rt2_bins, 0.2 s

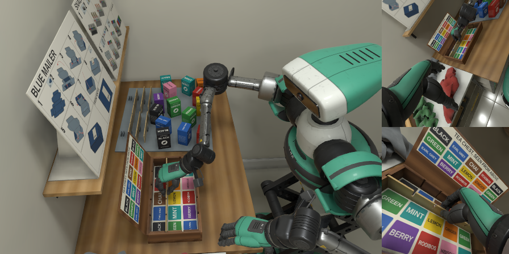R 564 -33 57, 15 -1 -99, 98 -11 15, 0, tips 15 40 124, 24 52 126, 6 53 125, -10 43 56, -22 42 51. L 375 300 247, 0 -1 -100, -77 64 -1, 96, tips 15 12 123, 21 -106 124, 4 -106 125, -13 -107 122, -28 -104 102. Base. Camera 571 683 1026, -10 -73 -68, -99 14 -1

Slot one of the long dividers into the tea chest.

0 128 129 129 128 128 128 255 124 101 144 132 145 137 129 141 136 128 128 128 128 128 128 128 128 128 128 128 128 0 128 128 128 128 128 128 128 128 128 128 128 128 128 128 128 128 128 128
